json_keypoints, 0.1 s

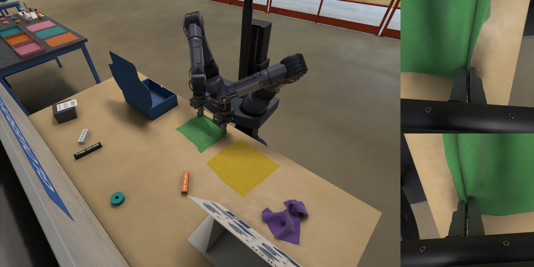R 345 -38 839, -1 0 -100, 99 -17 -1, 2. L 375 143 836, 0 0 -100, -99 17 0, 2. Base. Camera 1095 649 1675, -52 -49 -70, -64 77 -6
{"right": {"points": [346.1, -38.4, 958.9, 334.1, -36.5, 839.0, 355.8, -40.3, 838.8]}, "left": {"points": [375.6, 143.6, 956.4, 364.5, 145.0, 836.4, 386.3, 141.2, 836.4]}, "base": [0.0, 0.0, 0.000]}

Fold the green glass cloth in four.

{"right": {"points": [337.9, -37.3, 950.4, 327.0, -35.5, 830.5, 346.7, -38.9, 830.3]}, "left": {"points": [369.5, 145.4, 949.7, 357.9, 147.0, 829.8, 380.4, 143.1, 829.7]}, "base": [0.0, 0.1, 0.000]}
